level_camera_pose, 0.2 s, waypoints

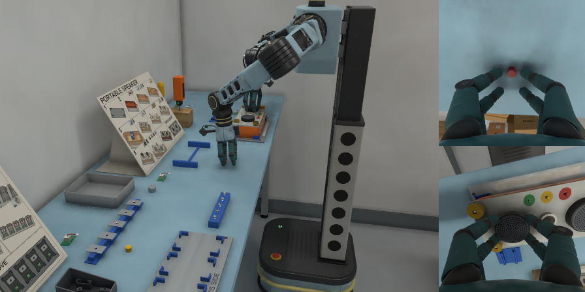R 147 511 1682, 0 100 1, -39 1 -92, 39, tips 19 -27 130, 19 28 131, -19 29 131, -19 -27 131. L 32 580 1265, 13 99 -2, 14 0 99, 27, tips 19 21 131, 19 -22 130, -19 -22 131, -19 21 131. Base. Camera 597, 0 39 92, 100 1 0
R537628670500600501461501408039t500500500i500500500m500500500r500500500 L508645566513599498514500599027t500500500i500500500m500500500r500500500 B500500500

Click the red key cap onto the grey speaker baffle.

R537628670500600501461501408024t499519495i502468487m502468488r502532487 L508645566514599498514500599022t500497499i500506499m500506499r500494499
